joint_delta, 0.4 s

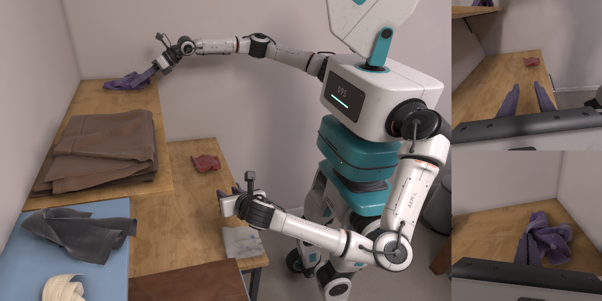R joints 102 42 -104 50 -86 35 26, 805 -404 1147, 84 4 -55, -12 -96 -26, 2. L joints 35 35 -36 88 -81 64 -62, 514 58 936, 12 -87 -47, -99 -14 0, 41. Torso joints 403. Base. Camera 677 756 1575, -18 -81 -55, -98 20 3

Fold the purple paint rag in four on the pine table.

R518509509512508526468501 L499501500502500500500500 B500500500
